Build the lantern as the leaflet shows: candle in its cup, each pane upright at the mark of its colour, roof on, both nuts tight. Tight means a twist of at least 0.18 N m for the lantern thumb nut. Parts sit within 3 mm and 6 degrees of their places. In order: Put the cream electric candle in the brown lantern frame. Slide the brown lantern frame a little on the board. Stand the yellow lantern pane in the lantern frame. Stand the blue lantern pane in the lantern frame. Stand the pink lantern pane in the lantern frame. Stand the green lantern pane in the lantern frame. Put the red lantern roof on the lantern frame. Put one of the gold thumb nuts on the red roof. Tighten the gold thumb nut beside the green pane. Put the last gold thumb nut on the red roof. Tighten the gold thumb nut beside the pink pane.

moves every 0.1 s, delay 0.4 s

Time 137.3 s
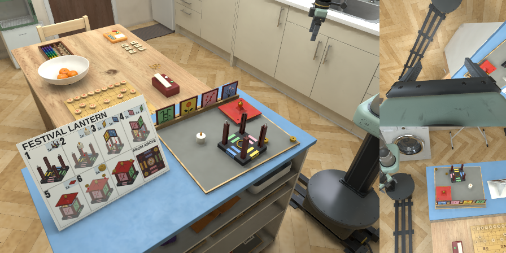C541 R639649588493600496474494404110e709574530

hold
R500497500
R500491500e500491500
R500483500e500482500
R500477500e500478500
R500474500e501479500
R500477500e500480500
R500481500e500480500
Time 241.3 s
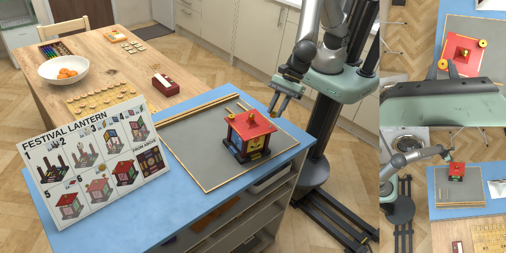C541 R569667458462584462428500570025e618577557

hold
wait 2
R500512500500499500500
R500522501
R500519500
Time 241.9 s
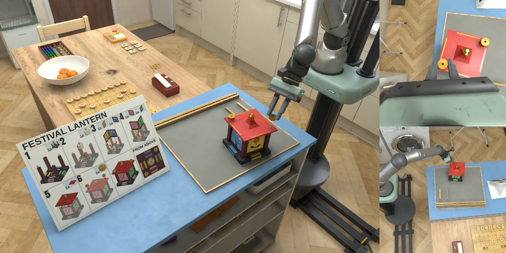C541 R569669459462584462428500570025e618578557

R501511500
R500508501
R500507500
R500504500
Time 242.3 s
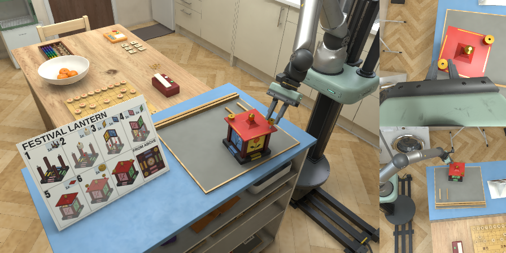C541 R569675459463584462428500569024e617579555

hold
hold
R500501500500500500513
hold
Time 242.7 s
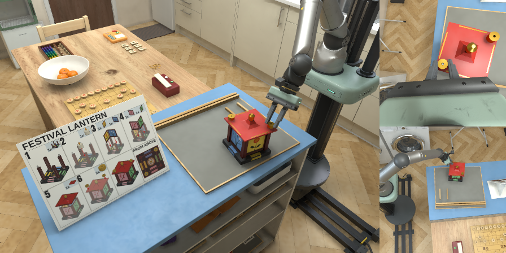C541 R569678459463584461428500569024e617580553

hold
hold
R500500500504497497500
R500501500511491491500
R500502501516483487500e459533508
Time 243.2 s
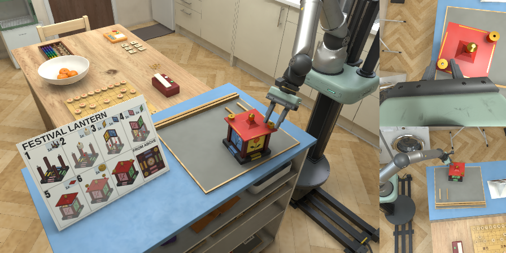C541 R569679459463584461428500569037e617580553

R501502501520473486500
R501501501521464489500
R501502500520456493500
R501502501517449498500
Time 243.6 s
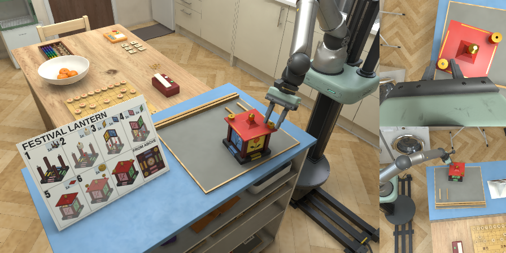C541 R569679459470589466424499564037e611584555

R501502501512445501500e495525482
R500501500506443502500
R499501500502443501500
R500500500501443501500
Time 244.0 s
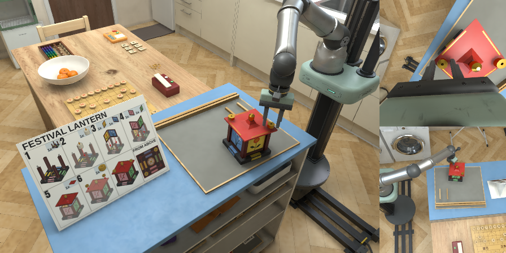C541 R569679459498599488401500517037e598602550

R500500501500443501500e493509503
R500500500500443500500
R499500500500443500500
R500500499500443500500e495509503
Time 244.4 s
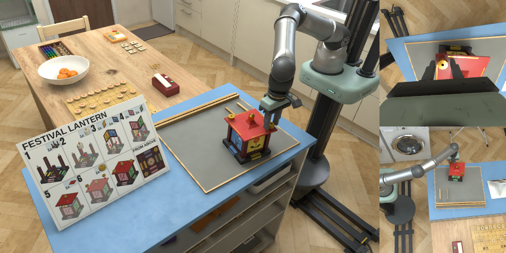C541 R569680459501600500423500436037e596610545

R500500500500445500500
R500500500499459500463
R501500500499481500500
hold
